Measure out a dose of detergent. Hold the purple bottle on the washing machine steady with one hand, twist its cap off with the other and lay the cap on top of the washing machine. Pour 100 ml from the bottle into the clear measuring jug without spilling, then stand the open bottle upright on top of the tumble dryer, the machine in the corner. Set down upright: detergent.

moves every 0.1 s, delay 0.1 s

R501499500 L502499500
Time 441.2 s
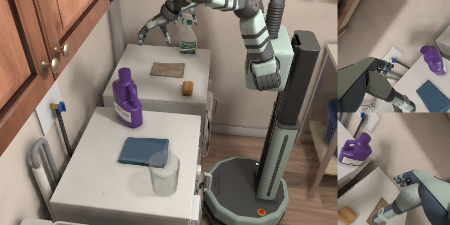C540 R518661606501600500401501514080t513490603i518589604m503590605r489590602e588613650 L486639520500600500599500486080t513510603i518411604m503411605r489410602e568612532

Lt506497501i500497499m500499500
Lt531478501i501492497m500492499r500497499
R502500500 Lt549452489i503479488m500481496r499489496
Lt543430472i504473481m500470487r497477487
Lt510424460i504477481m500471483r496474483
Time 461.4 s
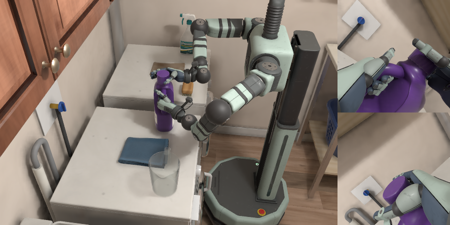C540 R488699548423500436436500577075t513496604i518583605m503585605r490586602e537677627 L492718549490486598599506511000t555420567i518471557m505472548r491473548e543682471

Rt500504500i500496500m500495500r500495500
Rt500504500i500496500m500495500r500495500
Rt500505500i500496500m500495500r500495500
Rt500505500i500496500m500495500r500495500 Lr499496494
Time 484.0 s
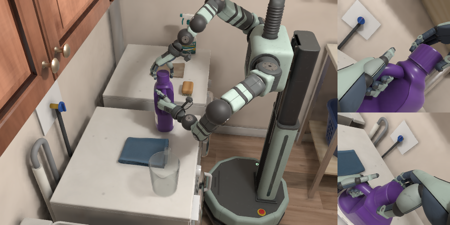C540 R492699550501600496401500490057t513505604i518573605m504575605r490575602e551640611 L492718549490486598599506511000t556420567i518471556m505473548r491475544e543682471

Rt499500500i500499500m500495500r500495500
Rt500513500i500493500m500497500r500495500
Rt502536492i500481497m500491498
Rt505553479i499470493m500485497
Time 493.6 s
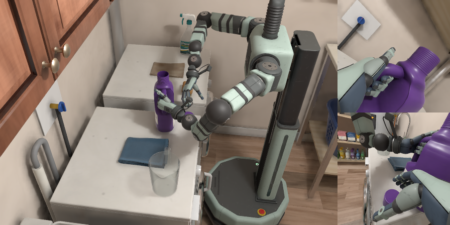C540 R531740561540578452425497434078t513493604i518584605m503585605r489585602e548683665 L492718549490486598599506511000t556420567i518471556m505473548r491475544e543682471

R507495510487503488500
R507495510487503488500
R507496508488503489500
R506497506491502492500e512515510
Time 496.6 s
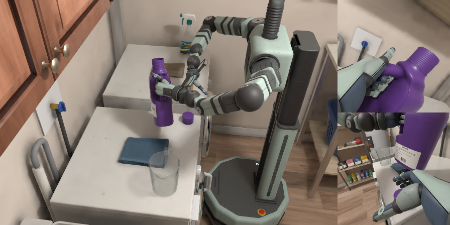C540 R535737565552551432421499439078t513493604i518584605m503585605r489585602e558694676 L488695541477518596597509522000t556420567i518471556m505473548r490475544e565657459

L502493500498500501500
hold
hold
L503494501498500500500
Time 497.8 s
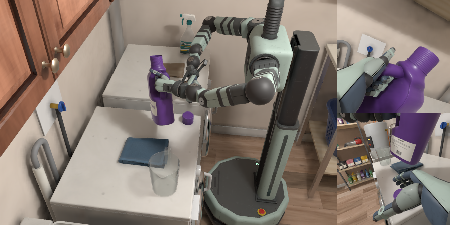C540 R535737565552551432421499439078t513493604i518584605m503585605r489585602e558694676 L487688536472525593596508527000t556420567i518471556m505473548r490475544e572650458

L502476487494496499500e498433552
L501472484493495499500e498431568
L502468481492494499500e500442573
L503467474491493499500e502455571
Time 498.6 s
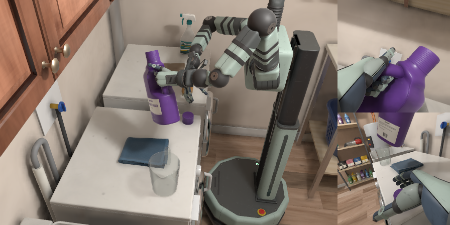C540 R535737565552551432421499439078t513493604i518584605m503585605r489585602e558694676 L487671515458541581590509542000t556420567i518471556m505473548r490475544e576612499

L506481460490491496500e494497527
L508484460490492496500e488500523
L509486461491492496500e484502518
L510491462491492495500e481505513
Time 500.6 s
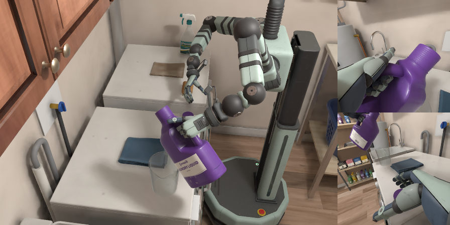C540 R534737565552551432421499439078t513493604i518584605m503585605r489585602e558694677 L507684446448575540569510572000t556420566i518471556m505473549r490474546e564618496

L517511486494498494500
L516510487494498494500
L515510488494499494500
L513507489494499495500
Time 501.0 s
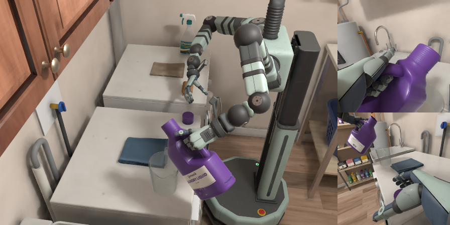C540 R535737565552552432421499439078t513493604i518584605m503585605r489585602e558694677 L512692440450578536567509573000t556420566i518471555m505473549r490474546e564620491

R502499502 L511504491494499495500
L509500495495499495500
L507497498
L506495500
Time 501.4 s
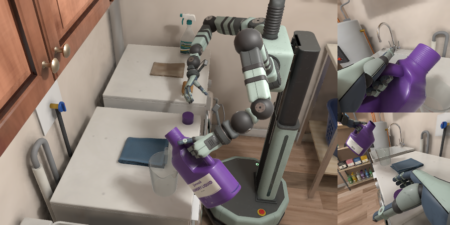C540 R535737565552552432421499439078t513493604i518584605m503585605r489585602e558694677 L515696436451580534567510574000t556420566i518471555m505473549r490474546e564623487

hold
hold
L503493501496500496500
hold
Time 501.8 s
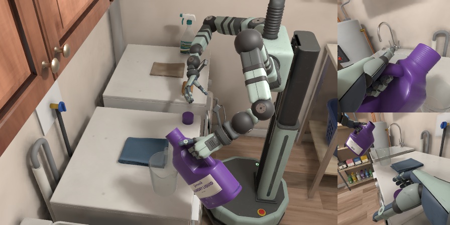C540 R535737565552552432421499439078t513493604i518584605m503585605r489585602e558694677 L516697435451580534567510574000t556420566i518471555m505473549r490474546e564623487

hold
L504495502496500496500
L504498501496500494500
L504503499495500492500
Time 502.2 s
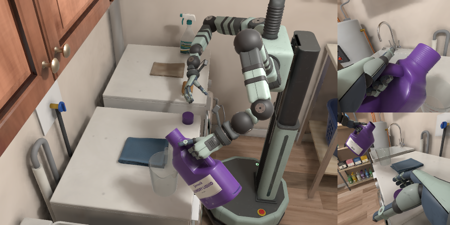C540 R535737565552552432421499439078t513493604i518584605m503585605r489585602e558694677 L516697435452581533567509574000t556420566i518471555m505473549r490474546e563623487

L504506499494500491500
L505509499493500490500
L505510499492500490500
L505509500492500491500
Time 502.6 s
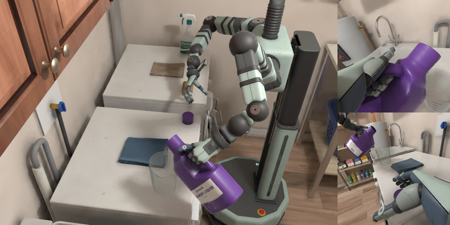C540 R535737565552552432421499439078t513493604i518584605m503585605r489585602e558694676 L516704434459586530567506574000t556420566i518471555m505473549r490474546e560625487

L504508501493500491500
L504505501493500492500
L504503501493500493500
L504500501
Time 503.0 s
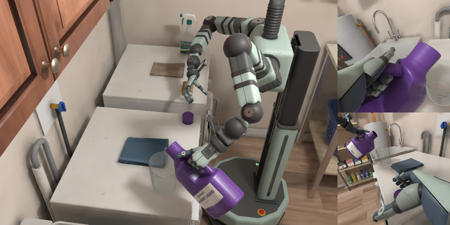C540 R535737565552552432421499439078t513493604i518584605m503585605r489585602e558694677 L517710434465590525568506573000t556420566i518471555m505473549r490474547e556627488

L503497501495500495500
hold
hold
hold
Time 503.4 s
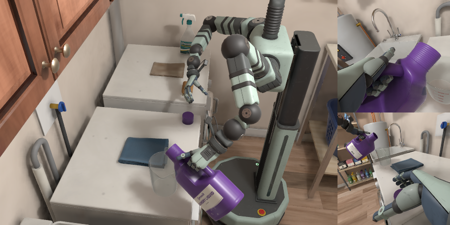C540 R535737565552552432421499439078t513493604i518584605m503585605r489585602e558694677 L517712433467591524568506573000t556420566i518471555m505473549r490474547e554628489

hold
L504492502
L505491502
hold
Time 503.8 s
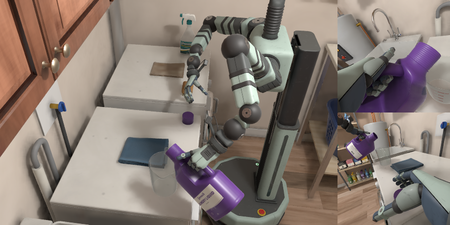C540 R535737565552552432421499439078t513493604i518584605m503585605r489585602e558694677 L517712434467591524568506573000t556420566i518471555m505473549r490474547e554628489

L504491502
hold
hold
L502493501496500495500
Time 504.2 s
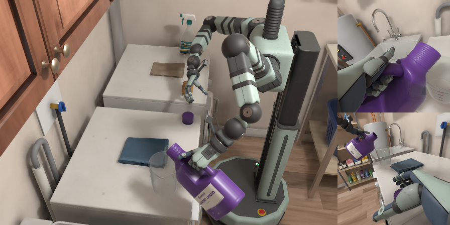C540 R535737565552552432421499439078t513493604i518584605m503585605r489585602e558694677 L517711434467591524568506573000t556420566i518471555m505473549r490474547e554628489

L502493501496500494500
L502494501495501493500
L503495502494501493500
L503496502494500493500
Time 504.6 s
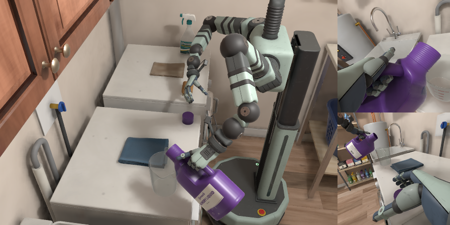C540 R535737565552552432421499439078t513493604i518584605m503585605r489585602e558694677 L517712434470593523569504573000t556420566i518471555m505473549r490474547e553628490

L503495502493500493500
L503494502493500493500
L503494502493500493500
hold
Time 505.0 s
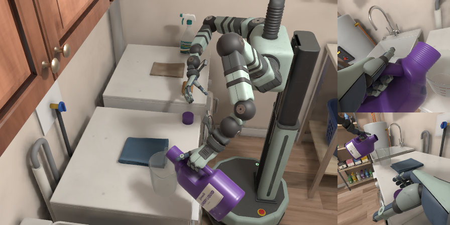C540 R535737565552552432421499439078t513493604i518584605m503585605r489585602e558694677 L517713434474595519569504573000t556420566i518471555m505473549r490474547e551629493

L503493501495500495500
hold
hold
hold
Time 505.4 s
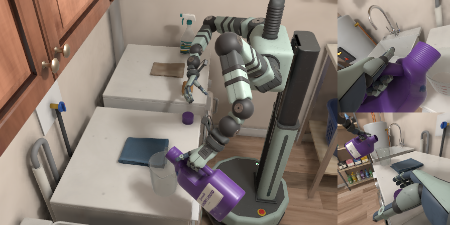C540 R535737565552552432421499439078t513493604i518584605m503585605r489585602e558694677 L517714434476596517569504573000t556420566i518471555m505473550r490474547e549629494

hold
L503492502
hold
hold
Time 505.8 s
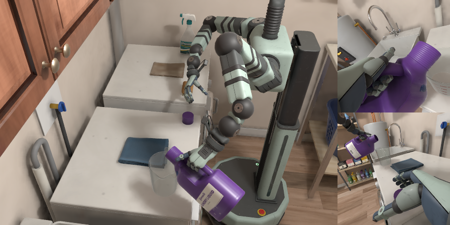C540 R535737565552552432421499439078t513493604i518584605m503585605r489585602e558694677 L517714434476596517569504573000t556420566i518471555m505473550r490474547e549629494

hold
hold
hold
L503492502496500495500
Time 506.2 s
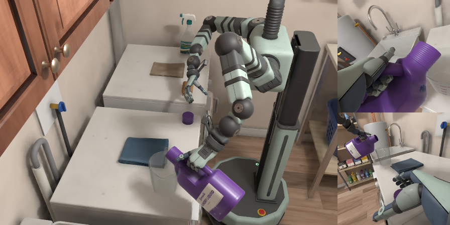C540 R535737565552552432421499439078t513493604i518584605m503585605r489585602e558694677 L517714434476596517569504573000t556420566i518471555m505473550r490474547e549629494

L503492502495500494500
L502492502
hold
hold
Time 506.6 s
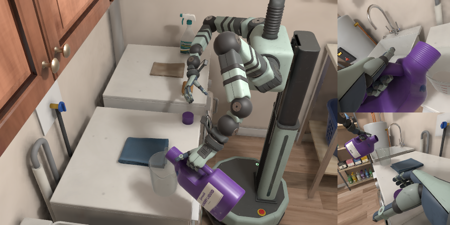C540 R535737565552552432421499439078t513493604i518584605m503585605r489585602e558694677 L517714434478596516569504573000t556420566i518471555m505473550r490474547e549629495

hold
hold
hold
hold
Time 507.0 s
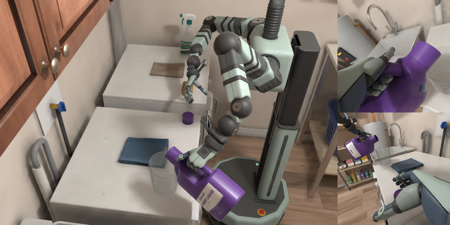C540 R535737565552552432421499439078t513493604i518584605m503585605r489585602e558694677 L517714434478596516569504573000t556420566i518471555m505473550r490474547e549629495

hold
hold
hold
hold
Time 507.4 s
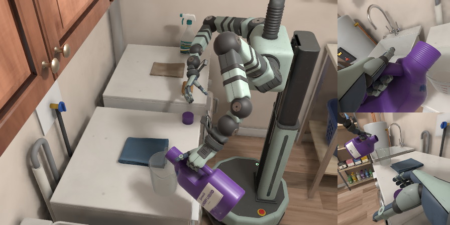C540 R535737565552552432421499439078t513493604i518584605m503585605r489585602e558694677 L517714434478596516569504573000t556420566i518471555m505473550r490474547e549629495

hold
L503492502495500496500
L503493502495500495500
hold
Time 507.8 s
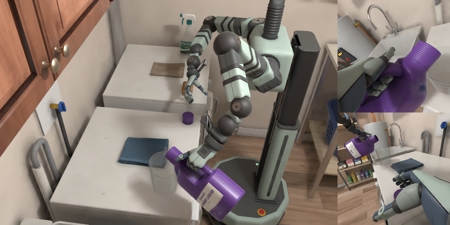C540 R535737565552552432421499439078t513493604i518584605m503585605r489585602e558694677 L517714434478596515569504573000t556420566i518471555m505473550r490474547e548629496

hold
L503492501496500496500
hold
hold
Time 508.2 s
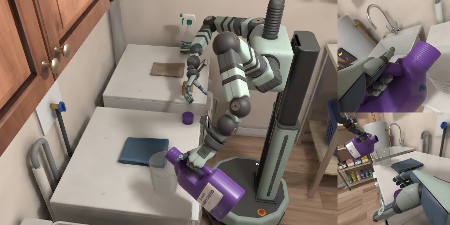C540 R535737565552552432421499439078t513493604i518584605m503585605r489585602e558694677 L517714434479597515569504573000t556420566i518471555m505473550r490474548e548630496

hold
hold
hold
hold
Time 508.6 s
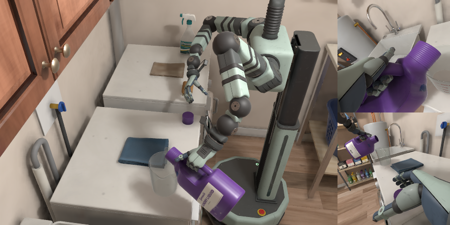C540 R535737565552552432421499439078t513493604i518584605m503585605r489585602e558694677 L517714434479597515569504573000t556420566i518471555m505473550r490474548e548630496

hold
L503492502495500495500
hold
L502492502495500495500
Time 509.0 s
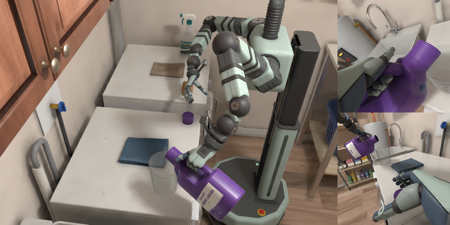C540 R535737565552552432421499439078t513493604i518584605m503585605r489585602e558694677 L517714434480597514569504573000t556420566i518471555m505473550r490474548e547630497

hold
hold
hold
hold
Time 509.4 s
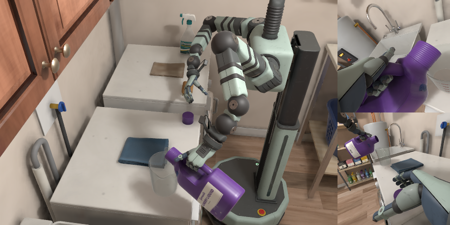C540 R535737565552552432421499439078t513493604i518584605m503585605r489585602e558694677 L517714434481597513569504573000t556420566i518471555m505473550r490474548e547630498

hold
hold
hold
hold
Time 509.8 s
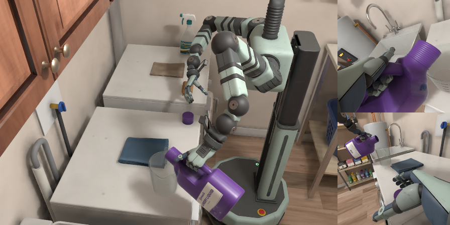C540 R535737565552552432421499439078t513493604i518584605m503585605r489585602e558694677 L517714434481597513569504573000t556420566i518471555m505473550r490474548e547630498

hold
hold
L503492502496500496500
L503492502495500495500
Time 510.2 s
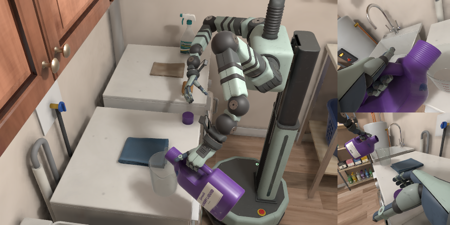C540 R535737565552552432421499439078t513493604i518584605m503585605r489585602e558694677 L517714434481597513569504573000t556420566i518471555m505473550r490474548e547630498

L503492502
hold
hold
hold
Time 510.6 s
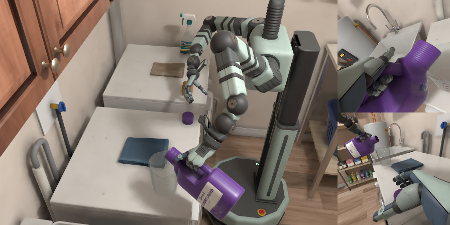C540 R535737565552552432421499439078t513493604i518584605m503585605r489585602e558694677 L517714434482598512569504573000t556420566i518471555m505473550r490474548e546630499

hold
hold
hold
hold
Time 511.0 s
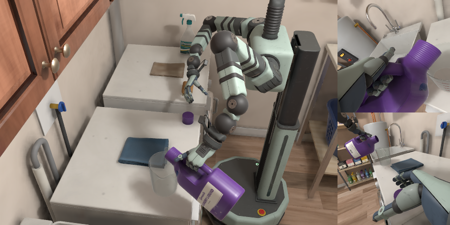C540 R535737565552552432421499439078t513493604i518584605m503585605r489585602e558694677 L517714434482598512569504573000t556420566i518471555m505473550r490474548e546630499

hold
hold
L503492501496500495500
L502492502495500495500
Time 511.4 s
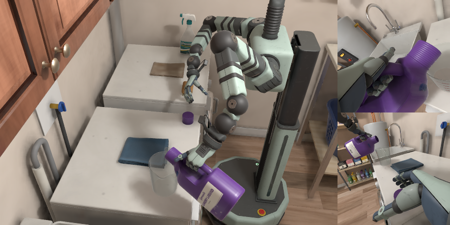C540 R535737565552552432421499439078t513493604i518584605m503585605r489585602e558694677 L517714434483598512569504573000t556420566i518471555m505473550r490474548e546630499

L502492502495500495500
hold
L503492502
hold
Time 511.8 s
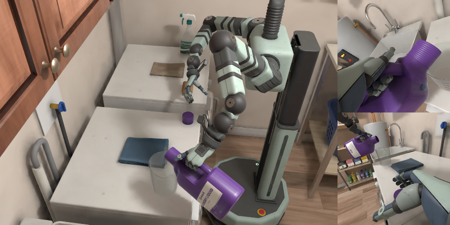C540 R535737565552551432421499439078t513493604i518584605m503585605r489585602e558694677 L517714434484598510569503573000t556420566i518471555m505473550r490474548e545630500

hold
hold
hold
hold
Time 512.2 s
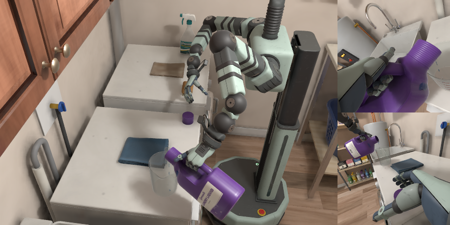C540 R535737565552552432421499439078t513493604i518584605m503585605r489585602e558694677 L517714434484598511569503573000t556420566i518471555m505473550r490474548e545630500

hold
hold
hold
L503492502496501496500
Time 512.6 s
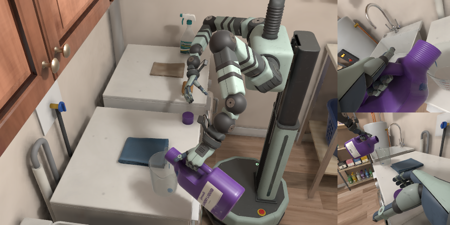C540 R535737565552552432421499439078t513493604i518584605m503585605r489585602e558694677 L517714434484598510569503573000t556420566i518471555m505473550r490474548e545630500

L502492502495501495500
hold
hold
hold
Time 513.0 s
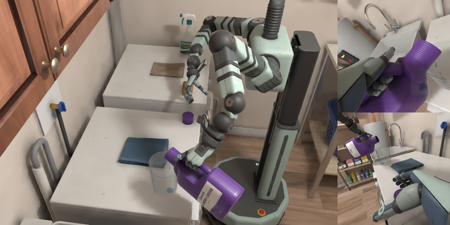C540 R535737565552552432421499439078t513493604i518584605m503585605r489585602e558694677 L517714434485598509569503572000t556420566i518471555m505473550r490474548e545631501

hold
hold
hold
hold
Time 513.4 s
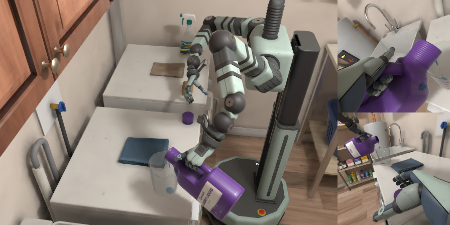C540 R535737565552552432421499439078t513493604i518584605m503585605r489585602e558694677 L517714434485598509569503572000t556420566i518471555m505473550r490474548e545631501

hold
hold
hold
hold
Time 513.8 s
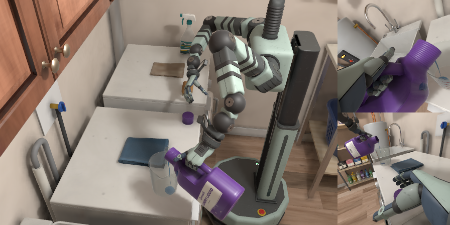C540 R535737565552552432421499439078t513493604i518584605m503585605r489585602e558694677 L517714434485599509569503572000t556420566i518471555m505473550r490474548e545631501

hold
hold
hold
hold
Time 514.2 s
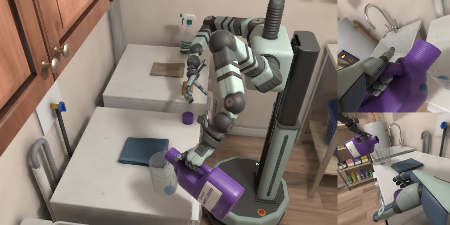C540 R535737565552552432421499439078t513493604i518584605m503585605r489585602e558694677 L517714434485599509569503572000t556420566i518471555m505473550r490474548e545631501

hold
hold
hold
hold
